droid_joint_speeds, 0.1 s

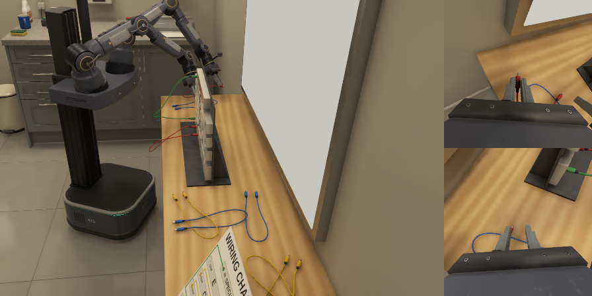R joints -61 89 -26 58 -26 53 105, 516 171 75, 48 -32 -82, -57 -82 0, 30. L joints 49 50 25 92 27 10 -76, 582 362 86, 62 -29 -73, -17 -96 23, 11. Torso joints 582. Base. Camera 1180 -1738 950, -22 83 -51, 96 28 4

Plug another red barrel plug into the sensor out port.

[0.02, -0.07, -0.03, 0.15, -0.02, -0.11, 0.00, 0.72, -0.08, 0.02, 0.00, 0.04, 0.01, -0.10, 0.04, 1.00, 0.000, -0.014, 0.033, 0.00]
